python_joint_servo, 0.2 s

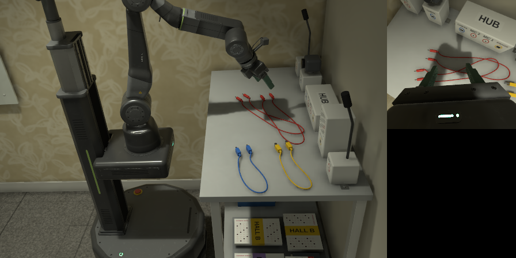R joints -8 17 92 19 42 -36, 561 57 140, 46 29 -84, 53 -84 0, 70. Torso joints 309. Base. Camera 451 -1299 843, -11 83 -55, 99 7 -9
arm.servo_j([-0.138, 0.297, 1.612, 0.336, 0.733, -0.621])
arm.gripper.move(0.070)
torso.move(0.309)
base.move(0.000, 0.000, 0.000)

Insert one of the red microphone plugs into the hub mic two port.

arm.servo_j([-0.136, 0.340, 1.570, 0.463, 0.867, -0.968])
arm.gripper.move(0.030)
